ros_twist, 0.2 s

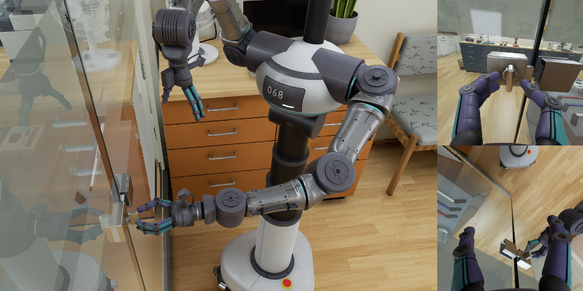R 352 -112 1186, 0 0 -100, 0 100 0, 83, tips 0 -50 96, 8 49 97, -8 49 97. L 546 -51 1061, 71 -71 1, -71 -71 0, 25, tips 0 18 96, 8 -18 97, -8 -18 97. Camera 796 328 1608, -60 -46 -65, -61 79 0

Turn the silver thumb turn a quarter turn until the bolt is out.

right_twist: {linear: {x: 0.000, y: 0.000, z: 0.000}, angular: {x: 0.00, y: 0.00, z: 0.00}}
right_gripper: {position: 0.083}
right_thumb: {thumb_x: 0.000, thumb_y: 0.000, thumb_z: 0.000}
right_index: {index_x: 0.000, index_y: 0.000, index_z: 0.000}
right_middle: {middle_x: 0.000, middle_y: 0.000, middle_z: 0.000}
left_twist: {linear: {x: 0.015, y: -0.018, z: -0.004}, angular: {x: 0.00, y: 0.00, z: 0.00}}
left_gripper: {position: 0.015}
left_thumb: {thumb_x: 0.000, thumb_y: -0.015, thumb_z: 0.000}
left_index: {index_x: 0.000, index_y: 0.015, index_z: 0.000}
left_middle: {middle_x: 0.000, middle_y: 0.015, middle_z: 0.000}
